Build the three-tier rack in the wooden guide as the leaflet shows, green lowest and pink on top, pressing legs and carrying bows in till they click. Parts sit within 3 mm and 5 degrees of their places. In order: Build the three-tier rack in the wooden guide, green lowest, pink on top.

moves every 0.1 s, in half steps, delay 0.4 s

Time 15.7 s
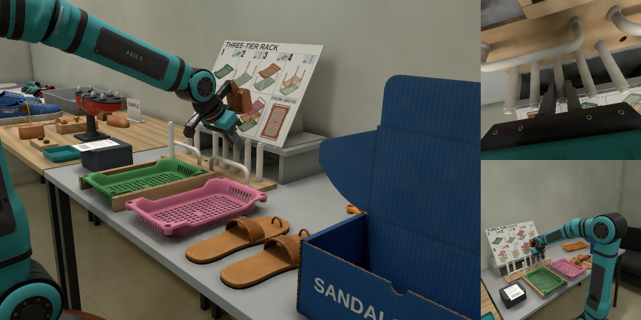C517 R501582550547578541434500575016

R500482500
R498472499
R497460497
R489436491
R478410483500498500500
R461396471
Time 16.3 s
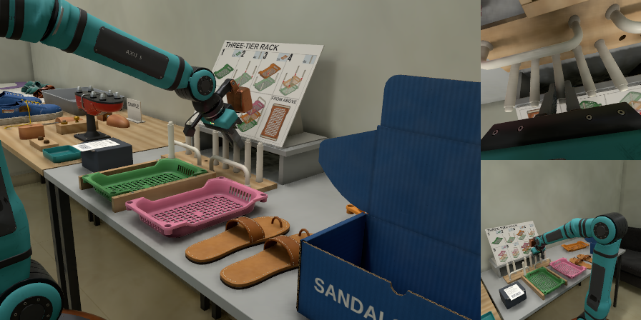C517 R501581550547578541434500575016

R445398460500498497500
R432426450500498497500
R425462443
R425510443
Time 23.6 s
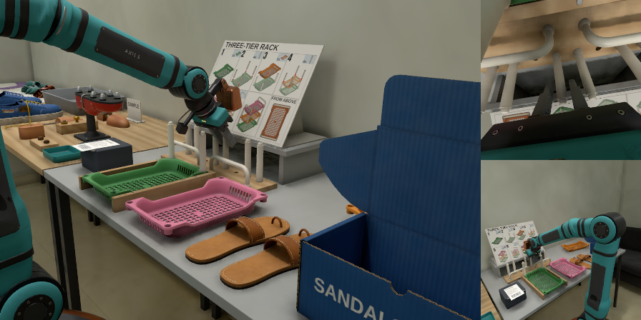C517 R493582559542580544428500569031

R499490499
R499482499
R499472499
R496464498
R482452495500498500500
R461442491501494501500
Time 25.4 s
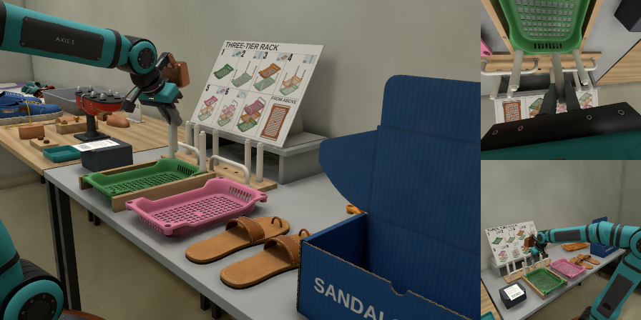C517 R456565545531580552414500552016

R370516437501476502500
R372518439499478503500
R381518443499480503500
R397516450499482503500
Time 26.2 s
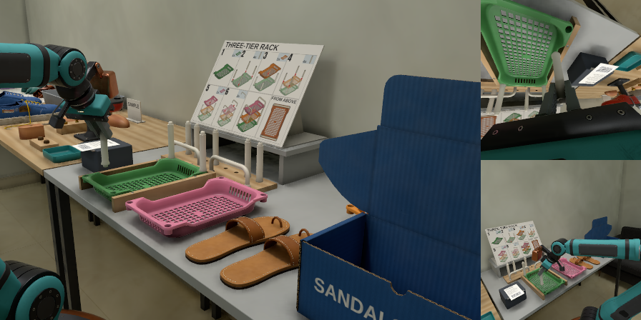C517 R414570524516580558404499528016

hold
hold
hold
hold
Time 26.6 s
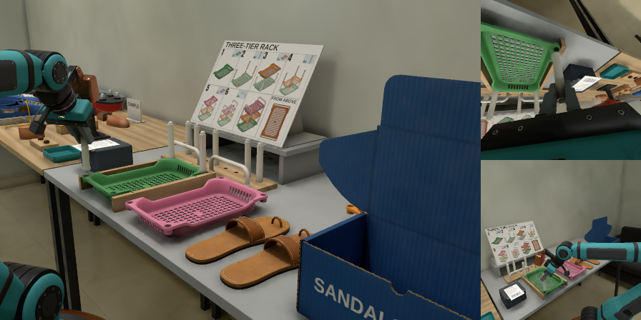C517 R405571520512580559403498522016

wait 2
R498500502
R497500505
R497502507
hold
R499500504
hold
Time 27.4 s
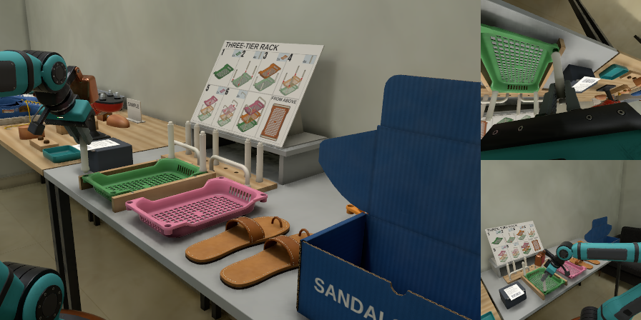C517 R405572520512580559403498522016

hold
R500502502
R498504502
R498508502
R498512502
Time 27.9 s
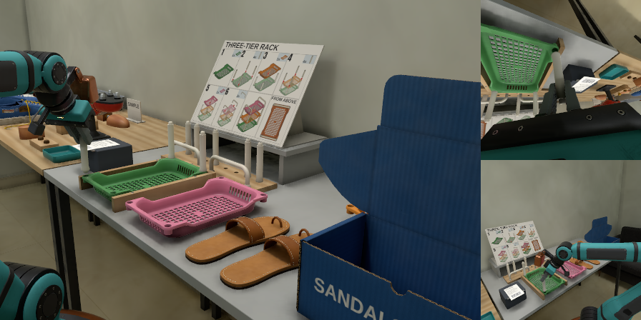C517 R405572521512580559403498522016

R500516502
R500518502
R502520502
R505522503
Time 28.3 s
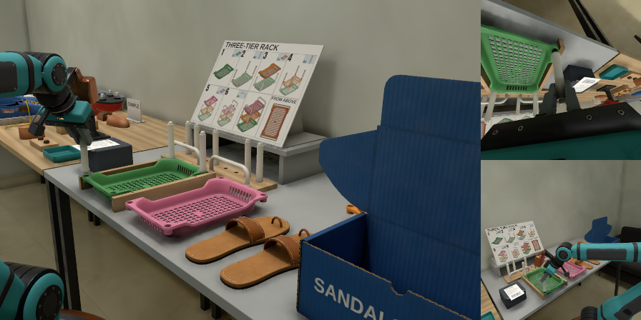C517 R405573521512580559403498522016

R507518503
R507518503
hold
hold
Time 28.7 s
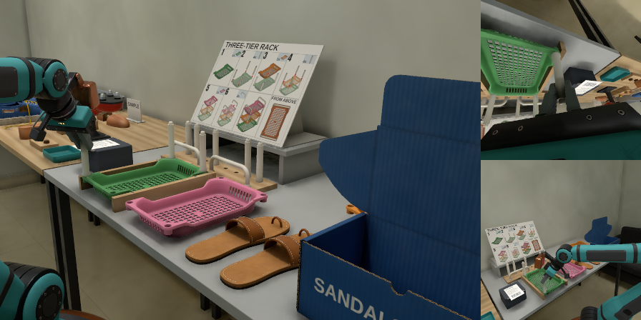C517 R405576521512580559403498522016

R498508502497500497500
R494502501497500495500
R494500501
hold
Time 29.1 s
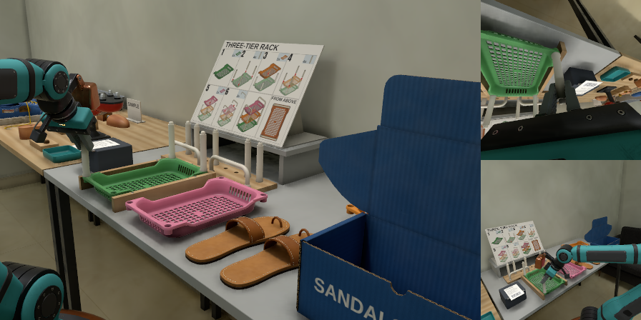C517 R405576520512579560403498522016

R496498501500500500500
hold
hold
R500500502
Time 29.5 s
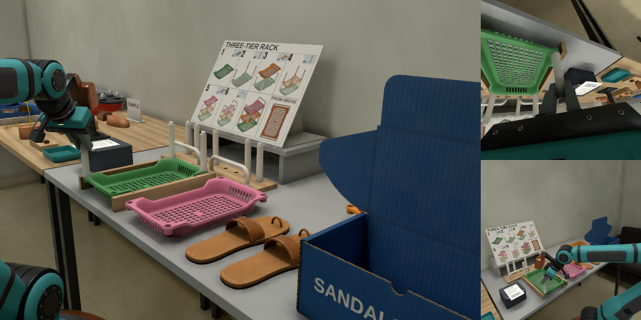C517 R405576520514580559402500522016

hold
hold
hold
R498500502500500500522
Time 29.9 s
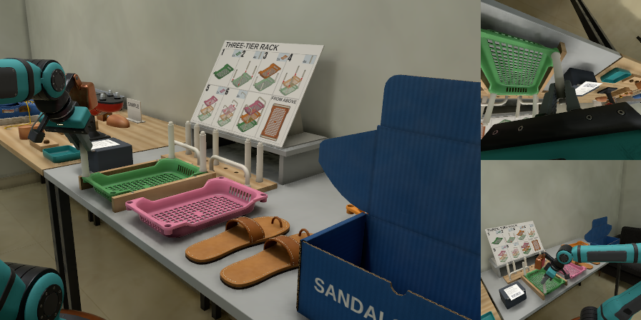C517 R404576520514580559402500522016

hold
hold
hold
hold
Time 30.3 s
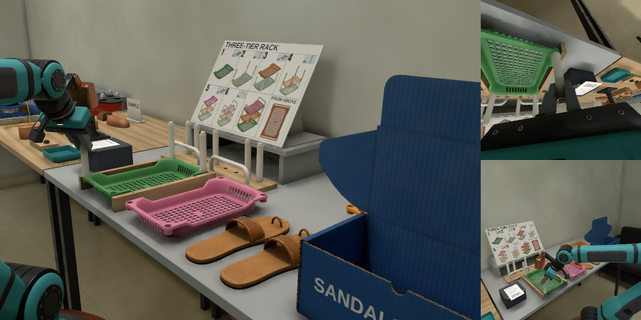C517 R404576520513580559402500522016

hold
R500486498
R500472498
R503464512500502500500
R509464531500506500500
R530468551498510500500
R554470561500512500500
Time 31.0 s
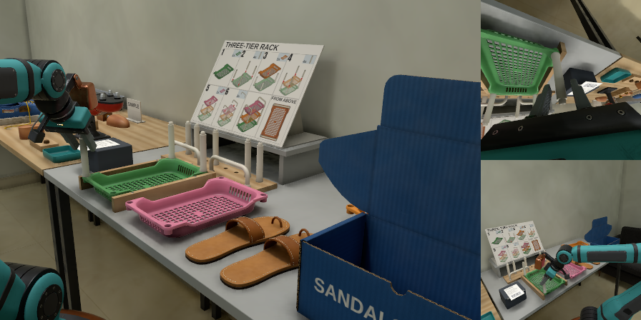C517 R404576520513580559402500522038

R580476564500516500500
R602480563499518498497
R618484561499520498500
R628486559499520498500
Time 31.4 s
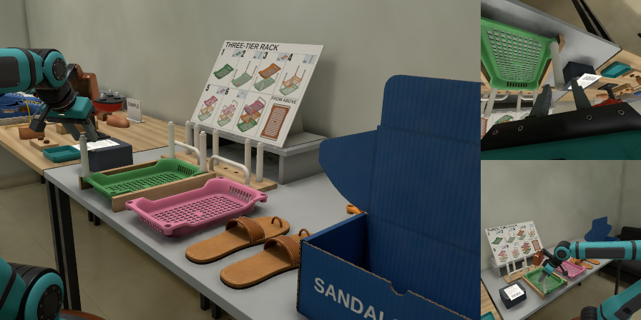C517 R406570524515580559403500525038

R633490559499522498500
R636492557499522498500
R634494557499522498500
R634496558499522498497
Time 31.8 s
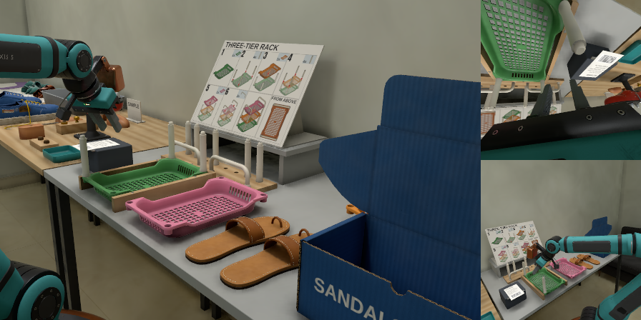C517 R421566534520580557406500533035

R630500561501522497500
R629502563501522497500
R626508566502520499500
R619512568500520500500
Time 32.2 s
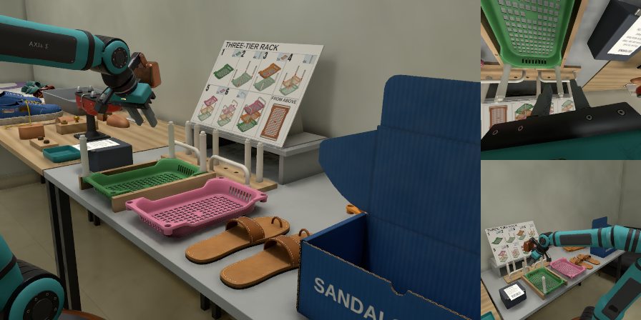C517 R443565544526580554410500544035

R606516564499518498500
R591518558499516498500
R566516546
R546512533502506499500
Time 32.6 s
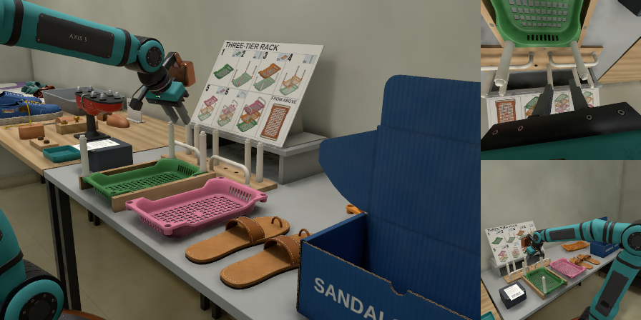C517 R464565554533580550416500555032

R525506519502504499500
hold
hold
hold
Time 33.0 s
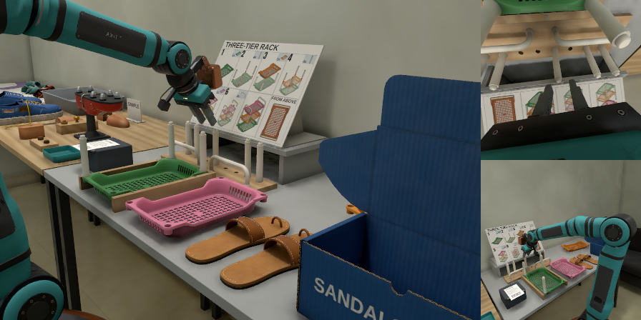C517 R480568564537581546422500562032

hold
hold
hold
hold
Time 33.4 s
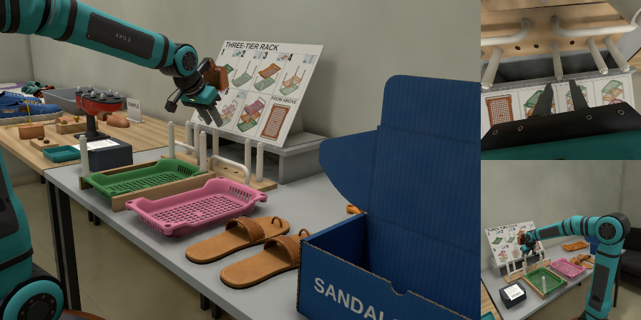C517 R484569567538580546423500563032

hold
R499498496
R498496494
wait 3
R501516502
R504536505
R506552508
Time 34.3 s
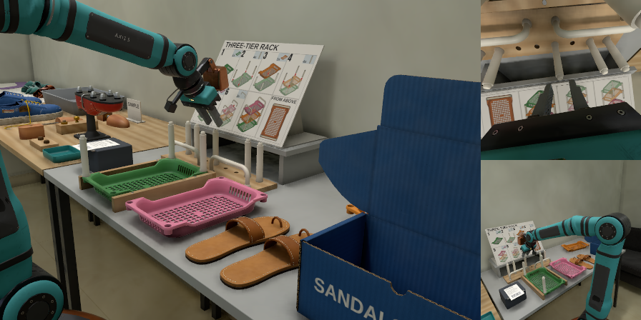C517 R484569566538580546423500563032

R508556509
R506550508
R505542506
R503526503
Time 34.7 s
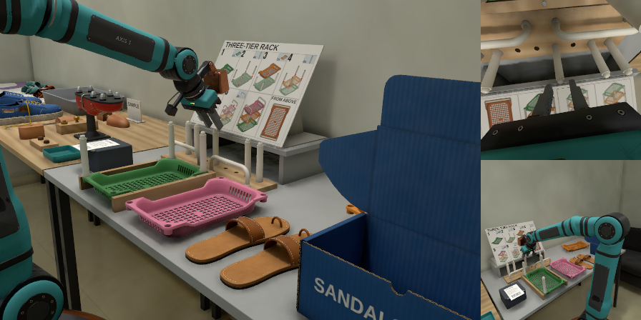C517 R484573567538580546423500563032

hold
hold
hold
R499498498502500499468
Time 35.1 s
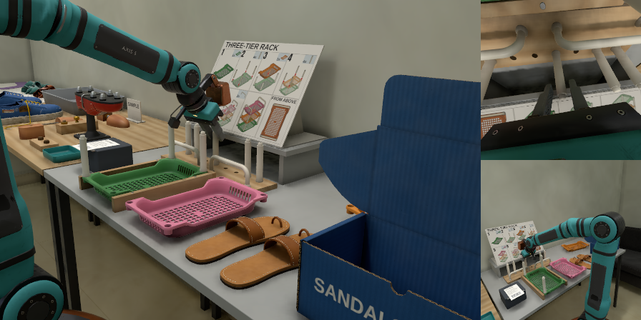C517 R485581568538580546423500563032

hold
hold
hold
hold
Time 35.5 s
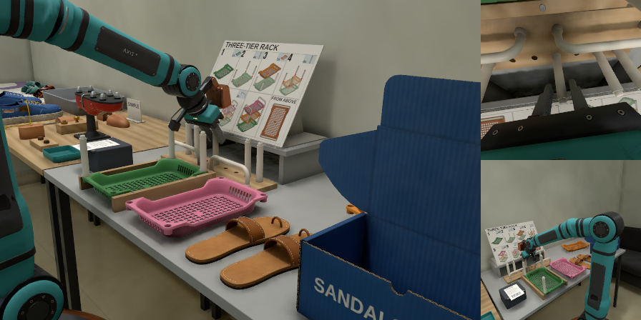C517 R485582568538580546423500563032

hold
R500490500
R500482500
R499472498
R498464494
R492452481
R487442462500502500500
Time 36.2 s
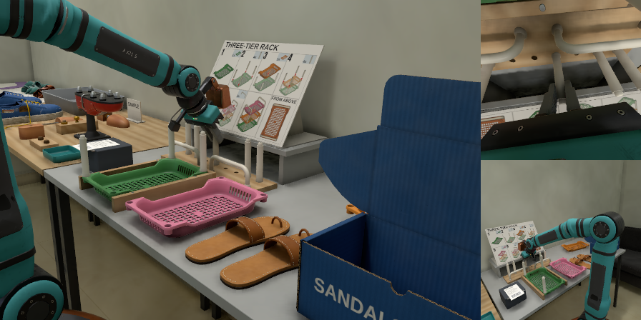C517 R485582568538580547423500563016

R474436436
R460438411497504500500
R444448395497504500500
R432460387497506500500
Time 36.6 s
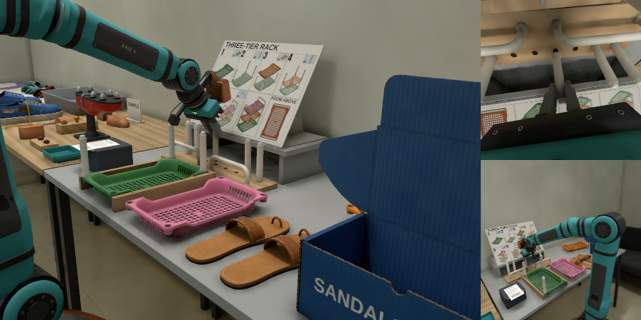C517 R485577568538580547423500563016

R421476386
R416490385498506501500
R413500385498506501500
R413506387499506501500
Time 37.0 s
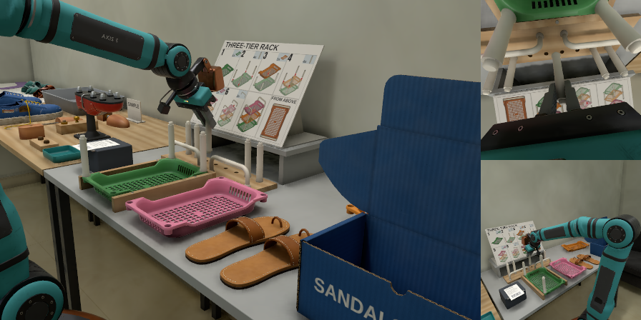C517 R480567555539580546424500565016

R412510388497506500500
R411512389497506500500
R412514388497506500500
R411514389499506501500
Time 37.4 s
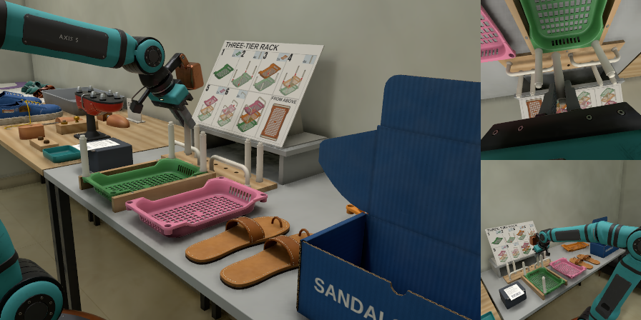C517 R467565536540580544426501567016

R413516390
R415516393499504501500
R421516404499504501500
R433516417497504500500
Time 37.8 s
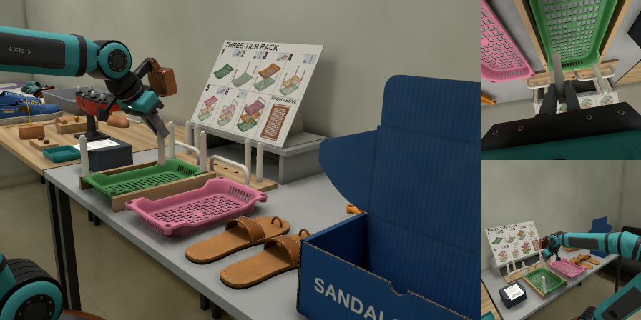C517 R452567518542580542428501570016

R450514437
R465510458
R483506478500502500500
hold
